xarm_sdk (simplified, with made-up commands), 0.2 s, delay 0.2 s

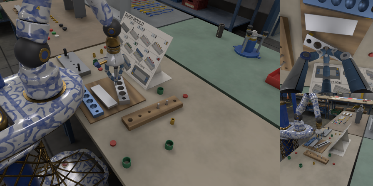R 359 -80 109, 1 -1 -100, 54 84 0, 4, tips 0 -10 146, 8 5 146, -9 6 146. Base. Camera -172 -701 707, 58 50 -64, 68 -73 3
arm.set_servo_cartesian([358.7, -79.5, 109.0, -180.0, 0.9, 147.1])
arm.set_gripper_position(24)
arm.move_thumb(0.0, -9.9, 145.9)
arm.move_index(8.0, 4.7, 146.3)
arm.move_middle(-9.2, 5.6, 146.2)
base.move(0.0, 0.0, 0.0)

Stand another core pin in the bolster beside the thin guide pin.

arm.set_servo_cartesian([354.6, 23.1, 116.1, -180.4, 0.2, 140.1])
arm.set_gripper_position(20)
arm.move_thumb(0.0, 5.1, 137.5)
arm.move_index(-10.5, -5.8, 133.4)
arm.move_middle(9.4, -5.2, 133.3)
base.move(-0.1, -0.1, 0.0)
